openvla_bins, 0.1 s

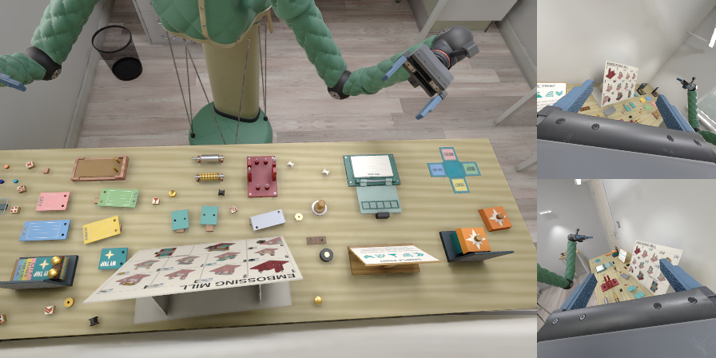R -559 -150 604, 93 37 -6, -36 84 -41, 110. L 317 -195 680, -69 67 -26, -68 -73 -5, 110. Base. Camera 1722, 4 -42 -91

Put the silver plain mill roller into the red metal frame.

129 128 128 128 128 128 255 129 129 128 128 128 128 255 129 135 136
